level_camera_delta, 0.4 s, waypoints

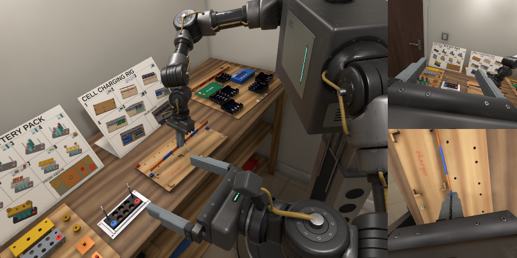R -128 700 769, -13 98 -15, -75 0 66, 2. L -60 335 268, -85 7 53, 53 5 84, 110. Base. Camera 759, -6 63 77, 99 10 0

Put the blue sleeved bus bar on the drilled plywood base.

R501513499501500499498 L500500500 B500500500
